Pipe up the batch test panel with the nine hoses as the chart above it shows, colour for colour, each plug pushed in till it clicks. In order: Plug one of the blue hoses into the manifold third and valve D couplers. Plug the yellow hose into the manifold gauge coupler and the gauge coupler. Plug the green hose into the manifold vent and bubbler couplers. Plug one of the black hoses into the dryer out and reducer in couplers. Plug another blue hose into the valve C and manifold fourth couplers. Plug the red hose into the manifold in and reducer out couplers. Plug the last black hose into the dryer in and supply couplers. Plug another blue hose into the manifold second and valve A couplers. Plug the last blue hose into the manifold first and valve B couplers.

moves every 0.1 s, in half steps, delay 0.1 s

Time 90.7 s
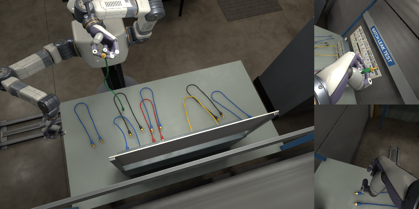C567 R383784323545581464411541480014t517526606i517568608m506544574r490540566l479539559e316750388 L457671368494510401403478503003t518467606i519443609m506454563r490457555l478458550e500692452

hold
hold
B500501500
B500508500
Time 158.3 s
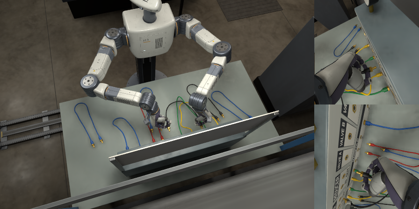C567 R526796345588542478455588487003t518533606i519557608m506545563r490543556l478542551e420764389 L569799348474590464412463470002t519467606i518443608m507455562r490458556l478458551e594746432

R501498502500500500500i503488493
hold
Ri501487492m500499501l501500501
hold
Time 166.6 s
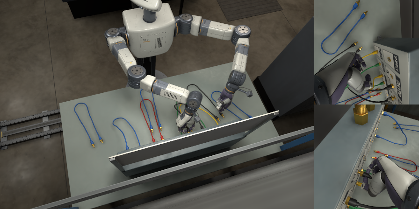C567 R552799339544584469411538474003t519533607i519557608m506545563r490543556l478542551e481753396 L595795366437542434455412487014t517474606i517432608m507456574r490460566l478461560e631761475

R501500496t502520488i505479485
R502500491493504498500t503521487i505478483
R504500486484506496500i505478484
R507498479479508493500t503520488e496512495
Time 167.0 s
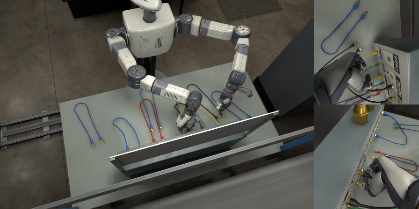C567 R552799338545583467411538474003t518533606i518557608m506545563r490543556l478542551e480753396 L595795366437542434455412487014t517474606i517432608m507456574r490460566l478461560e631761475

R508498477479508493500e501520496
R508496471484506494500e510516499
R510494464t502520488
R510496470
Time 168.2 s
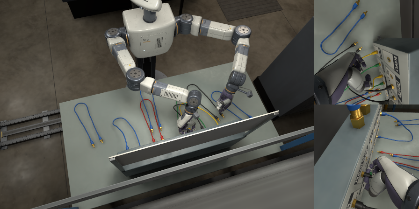C567 R553799335546576453411537474002t517534606i518558609m506545563r490543556l478542551e479756395 L595796366437542434455412487014t517474606i517432608m507456574r490460566l478461560e631761475

Rt503518489i505478485
Rt503517491i505480487 L499498502
Rt501507497i502491496 L479492508503500489500
Rt500499500i500501500 L453486516505500476500e492470486
R499500502t500497500i500502500 L437480518508502469500e484458473
R497500503t500495500i499504499 L435480521509502466500
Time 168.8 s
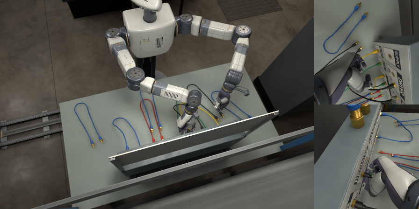C567 R553799335545576453411537474003t517533606i518559610m506545563r490543556l478542551e479756395 L591794368441548435448416485014t517474606i517432608m507456574r490460566l478461560e630758473

R480482525t499491500i498510498m500499504r500498504l500499503 L435482521511502466500
R455460553t500490501i499509498m500499506 L435482521511502466500
R425456559504500499500t500497500i499505499m500500507r500498507l501498506 L433480521509502466500
R405470552506500500500t501502500m500500506r500499505l500499503 L431480522509502466500
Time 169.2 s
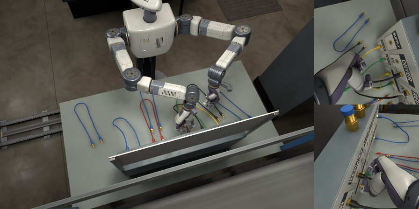C567 R549795341545576453411537474016t516524607i517568608m506544566r490541558l478541553e472753393 L578791372454566440428433481014t517474606i517432608m507456574r490460566l478461560e625749465

R398480544508500500500i500499500m500500505r500500504l500500503 L433482519509502466500
R398482542508500500500m500499504r500500502l500500502e393472491 L434484517511502466500
R397482540508500500500r500500502e396466501 L437484518509502466500
R396482543509500502500m500500501r500500502e398456513 L435482521509502466500
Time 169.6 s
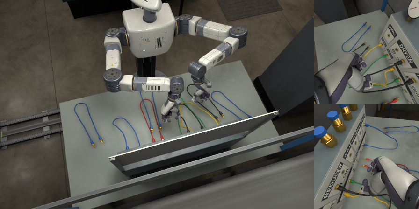C567 R531790350546577456411539475015t517526607i517568608m506544572r490541563l478540557e449748389 L566788377470577444415451479014t517474606i517432608m507456574r490460566l478461560e614740454

R396482544509502502500r500500502l501500501e397462519 L433482521509502466500e419448450
R398482542508502500500e400478521 L435484521510500468500e408434462
R398484542508500500500e400482527 L456490513507500479500e431448478
R403484538509500502500l500499501e406476535 L483496505504500491500
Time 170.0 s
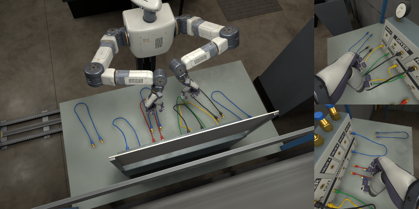C567 R507786361546580460411540478014t517526607i517568608m506543574r490540566l479540559e427741392 L551784382492587451405479477014t517474606i517432608m507456574r490460566l478461560e597728444

R437488527507500502500e437480528
R479496512
hold
hold
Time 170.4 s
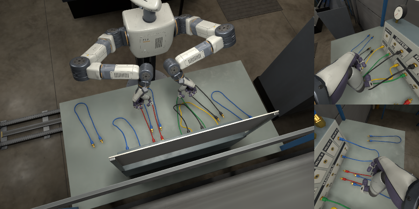C567 R493784367546581464411541479014t517526607i517568608m506543574r490540566l479539559e414738397 L549784383496588452404483477014t517474606i517432608m507456574r490460566l478461560e594725443

hold
L498500501
L498500501
R498500499
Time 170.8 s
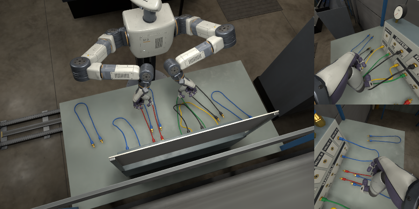C567 R493784367545582464411541480014t517526607i517568608m506543574r490540566l479539559e414738397 L549784383496588452404483477014t517474606i517432608m507456574r490460566l478461560e594725443

R498500499
L498500501
L498500501
hold
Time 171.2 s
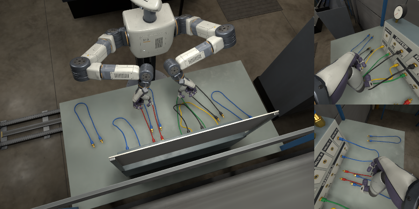C567 R492784366545582464411541480014t517526607i517568608m506543574r490540566l479539559e413738397 L549784383496588452404483477014t517474606i517432608m507456574r490460566l478461560e593725443

B500498500
B500488500
B500474500
B500460500
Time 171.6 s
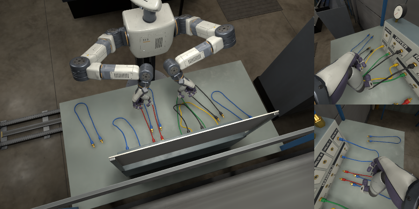C567 R492784366545582464411540479014t517526607i517568608m506543574r490540566l479539559e412738397 L548784382495588452404482477014t517474606i517432608m507456574r490460566l478461560e591725442

B500449500
B501443500
R498500499 L498500499500500500500 B501442500
B500446500
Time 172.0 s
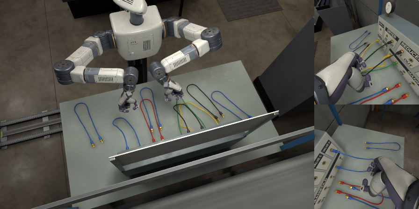C567 R470784360545582464411541480014t517526607i517568608m506543574r490540566l479539559e392738391 L527784376496588452404483477014t517474606i517432608m507456574r490460566l478461560e572725436

B500454500
B500466500
B500480500
hold
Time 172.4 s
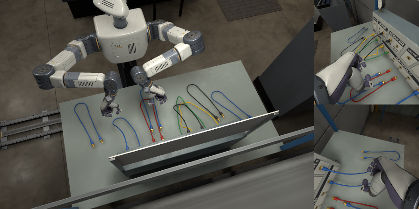C567 R450784354546581464411541480014t517526607i517568608m506543574r490540566l479539559e372738385 L506784370496588452404483477014t517474606i517432608m507456574r490460566l478461560e552726430

hold
hold
hold
hold
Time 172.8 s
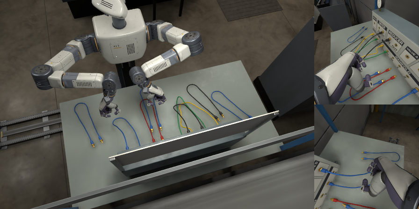C567 R450784354545582464411540479014t517526607i517568608m506543574r490540566l479539559e371738385 L507784370495588452404482477014t517474606i517432608m507456574r490460566l478461560e551726430

hold
hold
hold
hold
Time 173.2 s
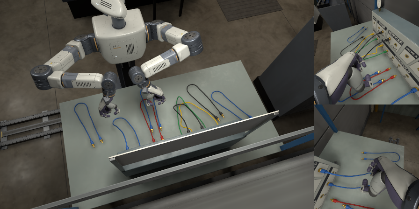C567 R449784354545582464411541480014t517526607i517568608m506543574r490540566l479539559e370738385 L506784370496588452404483477014t517474606i517432608m507456574r490460566l478461560e550726430

hold
L502538487503500495500e481494491
L509576474503498489500e468506474
L512592469502496487500e468528461
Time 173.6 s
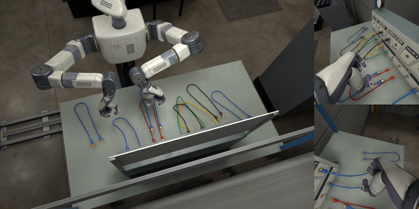C567 R449784354545582464411541480014t517526607i517568608m506543574r490540566l479539559e370738385 L506787369497588453404484477014t517474606i517432608m507456574r490460566l478461560e549725429

L511594468504498486500
L510592470504498486500e477558455
L511590472502498487500e477562457
L508590479502498491500
